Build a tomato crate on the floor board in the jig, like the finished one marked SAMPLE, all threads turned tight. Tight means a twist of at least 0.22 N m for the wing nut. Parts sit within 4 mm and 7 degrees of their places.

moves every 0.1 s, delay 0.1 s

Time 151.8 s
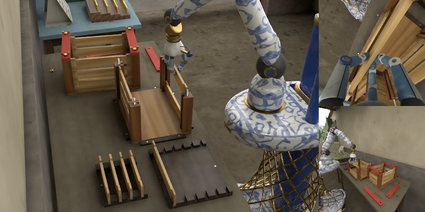C536 R517741637504600498404504474004t500486646i506506643m494506643e568630601

R499501501498500500500
R499502503496500500500
R499503503
R500504501499500500500
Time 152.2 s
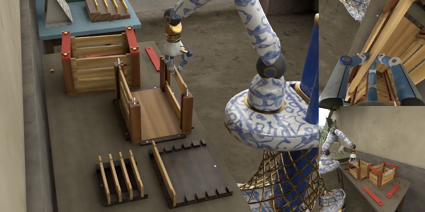C536 R517742638505600495404503474004t500486646i506506643m495506643e567630603

R500512500
R499523500
R499535500
R500542500
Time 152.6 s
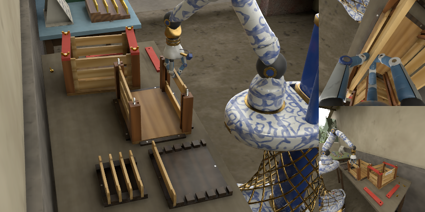C536 R517748638505600494404503474004t500486646i506506643m495506643e564633604

R500539500
R500531500
R500521500
R500513500
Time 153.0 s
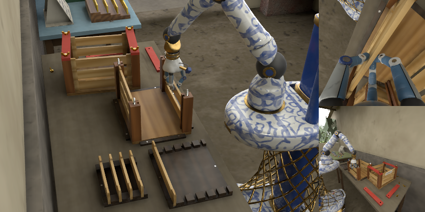C536 R517764638505600494404503474004t500486646i506506643m495506643e555639608

R500506500
hold
hold
R500500500
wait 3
